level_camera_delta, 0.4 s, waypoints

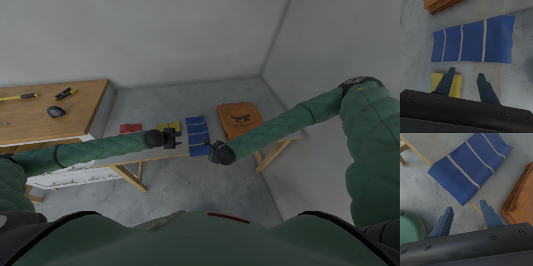R 72 668 377, -17 81 56, 41 -46 79, 55. L -120 652 451, 41 74 53, 2 57 -82, 46. Base. Head 0 53. Camera 1554, 0 80 60, 100 0 0

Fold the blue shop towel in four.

R507508495523480492499 L516506462504485501505 B500500500 E500500
